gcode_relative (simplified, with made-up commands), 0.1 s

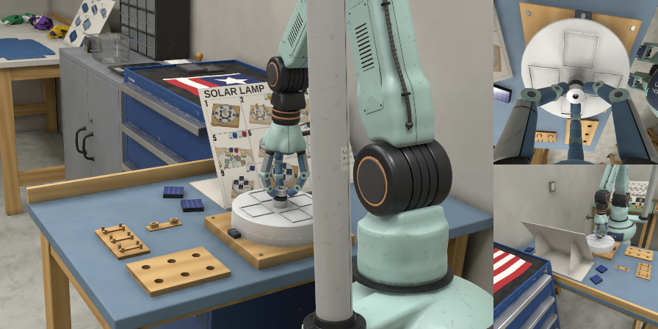R 340 -79 115, 0 0 -100, -86 50 0, 27, tips 0 -21 147, 19 11 147, -19 11 147. Base. Camera -664 842 655, 73 -60 -34, -62 -78 4

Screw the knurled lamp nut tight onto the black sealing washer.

G91 G1 X0.0 Y0.0 Z0.0 A0.0 B0.0 C0.0 S9.4
M100 (thumb) 0.0 11.6 -4.6
M100 (index) -12.1 -7.0 -7.4
M100 (middle) 16.4 -10.0 -7.7
